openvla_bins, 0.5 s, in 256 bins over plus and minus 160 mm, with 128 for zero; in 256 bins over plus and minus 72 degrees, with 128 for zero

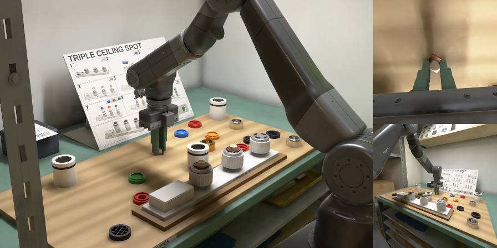R -78 68 1330, -2 93 36, 67 -26 70, 16. Base. Camera 574, 1 -93 -36

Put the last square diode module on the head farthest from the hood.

153 105 116 128 122 125 19 128 128 128
